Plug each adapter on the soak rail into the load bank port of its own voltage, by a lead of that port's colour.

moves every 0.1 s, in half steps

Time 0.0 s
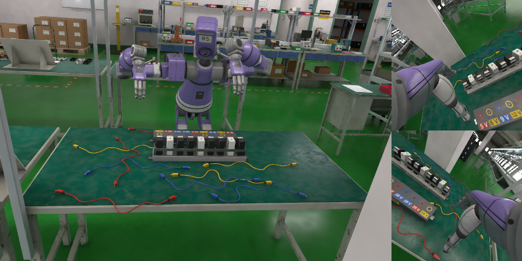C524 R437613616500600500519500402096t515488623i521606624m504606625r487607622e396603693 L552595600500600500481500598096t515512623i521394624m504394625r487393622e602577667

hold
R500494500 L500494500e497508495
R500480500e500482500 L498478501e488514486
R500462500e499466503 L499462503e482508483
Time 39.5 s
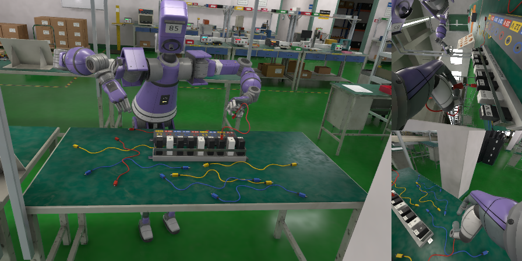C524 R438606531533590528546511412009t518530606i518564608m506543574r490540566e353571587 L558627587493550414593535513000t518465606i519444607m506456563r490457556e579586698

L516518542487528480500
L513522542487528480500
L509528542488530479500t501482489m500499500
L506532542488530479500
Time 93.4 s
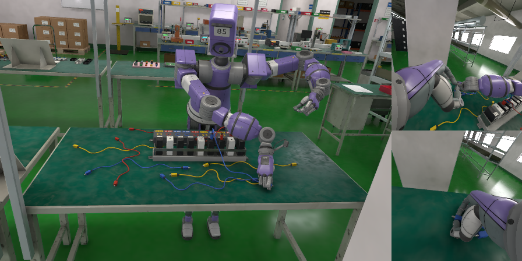C524 R591674507523597491463500407003t518533606i519559608m506543574r490540566e524611570 L622607564424564488499518598009t518470607i518436608m506457574r490460566e658564665

Rt500503500i500501500
Rt500502499i500497498m500500499
Rt501509495i502490494m500500497r500500497
Rt501515491i503483490
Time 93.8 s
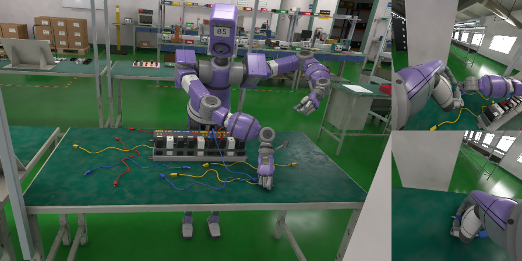C524 R591674507523597491463500407002t518534606i519557608m506544573r490540565e524611570 L622607564424564488499518598009t518470607i518436608m506457574r490460566e658564665

Rt501517490i503483489m500500497r500500497
Rt501515492i502485491m500500497r500500497
Rm500500497
Rt501516491i503483490m500500497r500500497
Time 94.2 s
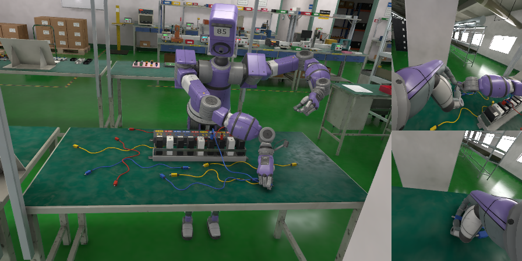C524 R591674507523597491463500407001t518534606i519557608m507544569r490540561e524611570 L622607564424564488499518598009t518470607i518436608m506457574r490460566e658564665

Rt502518489i504482488m500500497r500501497
Rm500500497
Rm500500497r500501497
Rm500500497
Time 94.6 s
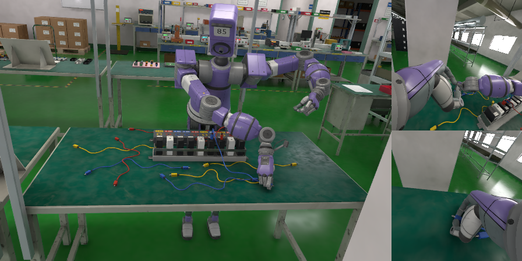C524 R591674507523597491463500407001t519534606i519556608m507544565r490541558e524611570 L622607564424564488499518598009t518470607i518436608m506457574r490460566e658564665

Rt500516490i503484490m500501498r500501498
Rt500518489i504483489m500501498
Rm500501499r500502499
hold
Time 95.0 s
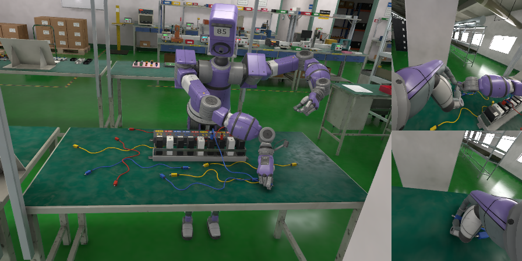C524 R591674507523597491463500407001t519534606i519556608m507545563r490543556e524611570 L622607564424564488499518598009t518470607i518436608m506457574r490460566e658564665

hold
hold
hold
R499500496
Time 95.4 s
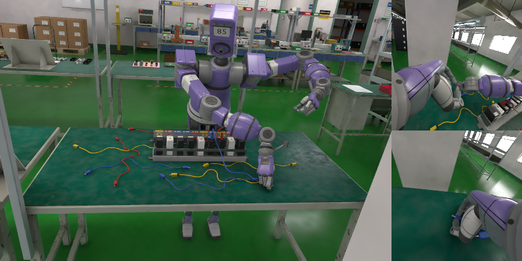C524 R591674507523597491463500407001t519535606i519556608m507545563r490544555e524611570 L622607564424564488499518598009t518470607i518436608m506457574r490460566e658564665

R497498492
R497498485t500516490i504484490
R496498479t499512494i502488493m500501499
R497500478t499507496i502492495
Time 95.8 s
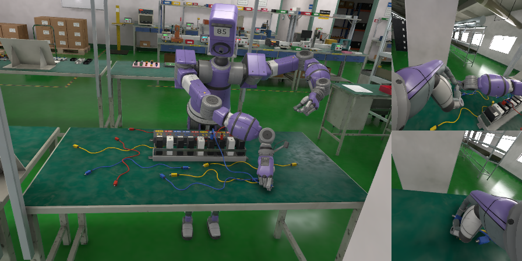C524 R590673504523597491463500407001t519535606i519556608m507545562r490544555e525610570 L622607564424564488499518598009t518470607i518436608m506457574r490460566e658564665

R497502481t499506497i501493497
R500502488t501502499i498497499m500499501
R498502494t501500500i498500500
Rt501499500i499501500
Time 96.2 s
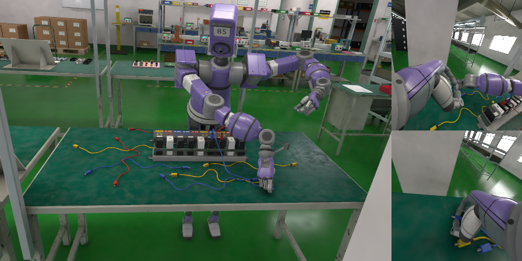C524 R590673501523597491463500407002t518534607i519557609m507545563r490544555e528610571 L622607564424564488499518598009t518470607i518436608m506457574r490460566e658564665

R497502499t501498500i500502499
R494502502t500497500i499502499
R491500504t500494499i499507499m500500502r500499502
R489500505t499493501i498508500m500499506r500498505
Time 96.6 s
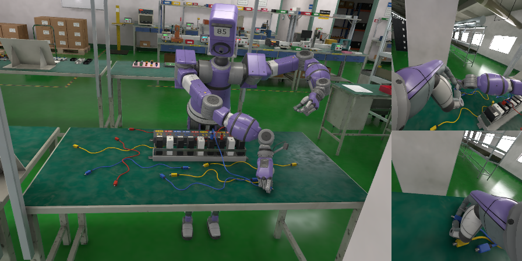C524 R589674501523597491463500407007t519530606i518560607m507545563r490543556e525610570 L623607564424564488499518598009t518470607i518436608m506457574r490460566e658564665

R491500504t498495500i499506500m500498507r500497506
R492500503t499499500i500502500m500499507r500498507
R497500502t499501500m500500505r500499505
R498500501m500501504r500500504
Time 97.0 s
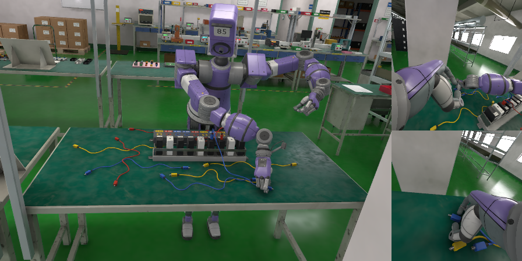C524 R587674502523597491463500407013t518526606i518566608m507543572r490540564e522611569 L622607564424564488499518598009t518470607i518436608m506457574r490460566e658564665

hold
hold
hold
R500500500500498500500
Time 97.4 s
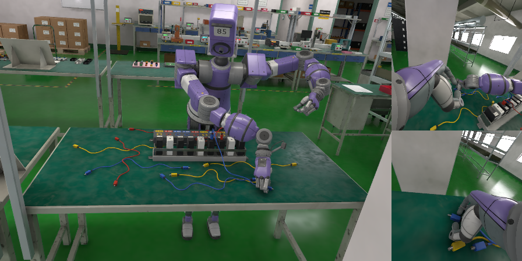C524 R587673502523597491463500407013t518527606i518566607m507544574r490541566e522611569 L622607564424564488499518598009t518470607i518436608m506457574r490460566e658564665

R501500502501494502500t500503500i500498500
Rt500505500i500495500
hold
Rt500503500i500495500
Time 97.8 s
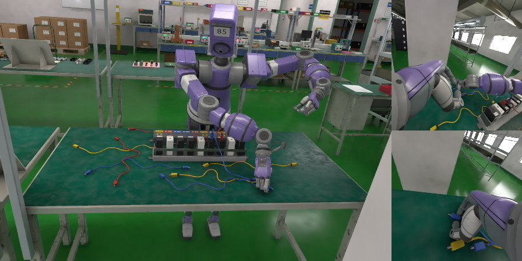C524 R587673502522597492465500406007t518531606i518562608m507544574r490541566e521611568 L622607564424564488499518598009t518470607i518436608m506457574r490460566e658564665

Rt500502500i501495500
Rt500502500i501495500
Rt500502500i501495500
Rt500499500i500499500
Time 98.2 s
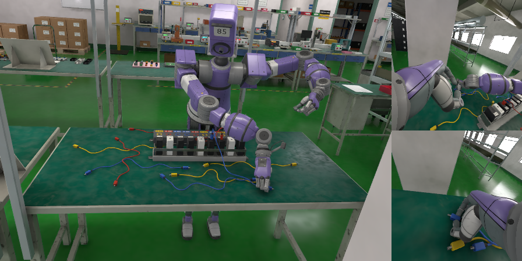C524 R587673502522597492465500406003t518533607i519557608m507544574r490541566e521611568 L622607564424564488499518598009t518470607i518436608m506457574r490460566e658564665

Rt501506496i501494496m500500499r500500499
R500502500t501514492i502488491m500500497r500500497
Rt502518490i503484489
Rm500500497r500500497
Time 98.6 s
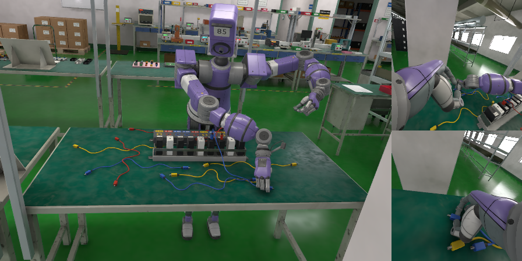C524 R587674502522597492465500406001t518534605i522557607m507544572r490541563e522611568 L622607564424564488499518598009t518470607i518436608m506457574r490460566e658564665

Rt502518490i500482488m500500497r500500497
Rt503518490i502482488m500500497
Rm500500497r500500497
Rm500500497
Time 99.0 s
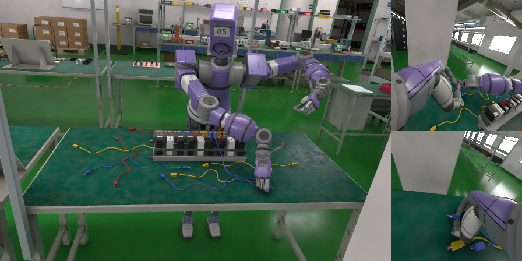C524 R587673502522597492465500406001t517534606i519557608m507544568r490541560e522611568 L622607564424564488499518598009t518470607i518436608m506457574r490460566e658564665

Rm500500497r500501497
hold
Rm500500497r500501498
hold
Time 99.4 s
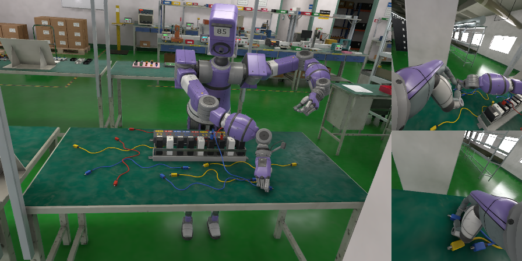C524 R587673502522597492465500406001t517534606i519557608m507544565r490542557e522611568 L622607564424564488499518598009t518470607i518436608m506457574r490460566e658564665

hold
R498482501t504518489m500501499r500501499
R497462502500498500500
R494438509499492498500e458472473
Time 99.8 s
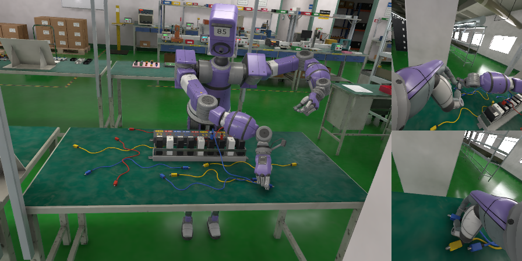C524 R587669502523597492466500406002t517534606i519557608m507545563r490543556e519609567 L623607564424564488499518598009t518470607i518436608m506457574r490460566e658564665

R489424517497486499500e442466466
R482418527497478499500e428466466
R475418535496472498500e416470471
R469424540493466497500e408470477
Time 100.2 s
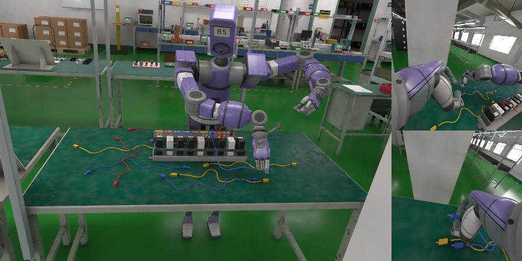C524 R583652508525597492480497402002t517534606i519557608m507545563r490543556e504602560 L623607564424564488499518598009t518470607i518436608m506457574r490460566e658564665

R468436543492464496500e411474484
R466448544492464496500
R466454544491464497500
R466462544489464495500
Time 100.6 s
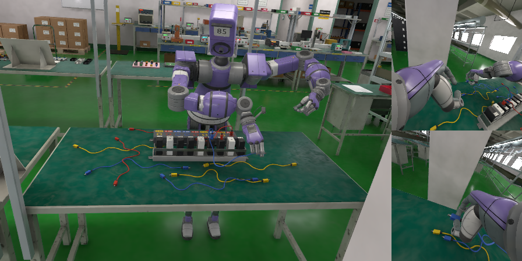C524 R576640517529595492507490401002t517534606i519557608m507545563r490543556e485598558 L622607564424564488499518598009t518470607i518436608m506457574r490460566e658564665

R464464543488464493500
R463468541488464493500
R463470541487464492500e418488518
R465474542486466490500e422490523
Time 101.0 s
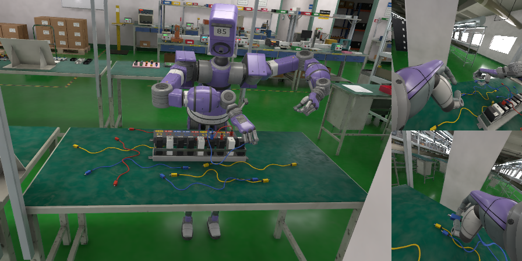C524 R568633527537593492532479407002t517534606i519557608m507545563r490543556e467596560 L622607564424564488499518598009t518470607i518436608m506457574r490460566e658564665

R464476543485468491500
R461480542483468489500
R460482541483468489500
R460484541483470489500
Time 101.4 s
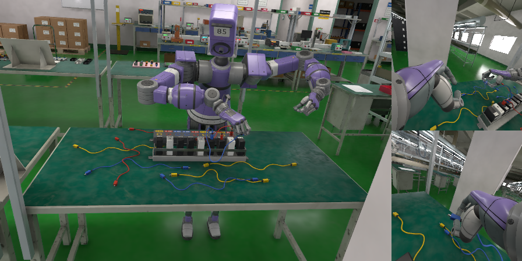C524 R560628536546588490551465421002t517534606i519557608m507545563r490543556e450596568 L622607564424564488499518598009t518470607i518436608m506457574r490460566e658564665

R460484541481470489500
R460486541480472487500
R460488541480472487500
R458490542480472487500
